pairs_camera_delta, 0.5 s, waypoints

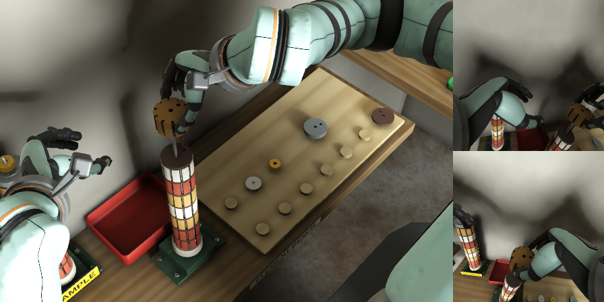R -69 -52 783, -40 71 58, -43 -70 57, 26, tips 13 11 105, 12 63 105, 5 38 53. L -166 0 725, 52 -15 84, 78 49 -39, 40, tips 13 -13 104, 18 -65 105, 4 -66 105. Base. Camera 949, -2 -62 -79

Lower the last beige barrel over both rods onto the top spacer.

R: position x=+0 y=+3 z=+4 grip=-16 thumb thumb_x=+1 thumb_y=+17 thumb_z=-3 index index_x=+2 index_y=-17 index_z=-3 middle middle_x=+0 middle_y=+0 middle_z=+1 | L: grip=+1 thumb thumb_x=+0 thumb_y=+1 thumb_z=-1 index index_x=+0 index_y=+0 index_z=+0 middle middle_x=+0 middle_y=+0 middle_z=+0 | base forward=+0 left=+0 turn_left=+0.0
